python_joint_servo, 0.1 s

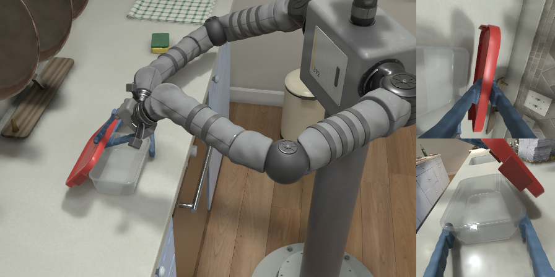R joints 48 47 -58 89 -74 36 -67, 657 -121 23, 47 82 -34, 87 -49 1, 121. L joints 88 21 -86 83 -138 61 -66, 741 -36 150, 66 -39 -64, 55 -33 77, 3. Camera 863 1173 1171, -25 -72 -65, -94 33 -1
right.servo_j([0.833, 0.816, -1.012, 1.553, -1.289, 0.622, -1.174])
right.gripper.move(0.121)
left.servo_j([1.539, 0.359, -1.496, 1.441, -2.417, 1.060, -1.149])
left.gripper.move(0.003)

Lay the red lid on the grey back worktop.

right.servo_j([0.828, 0.815, -1.019, 1.554, -1.302, 0.611, -1.180])
right.gripper.move(0.100)
left.servo_j([1.533, 0.406, -1.465, 1.304, -2.254, 0.982, -1.353])
left.gripper.move(0.000)
